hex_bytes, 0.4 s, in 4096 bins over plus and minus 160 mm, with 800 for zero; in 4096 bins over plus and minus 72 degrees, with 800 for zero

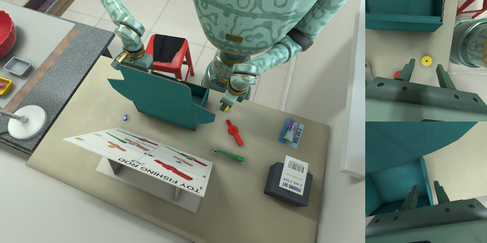R -194 663 473, -6 98 -17, -93 1 37, 40. L 148 744 407, -11 99 7, 54 0 84, 55. Base. Camera 1581, -4 92 40, 100 4 0

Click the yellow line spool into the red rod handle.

800800800800800800A337F681D8DB8148057F4804800800800
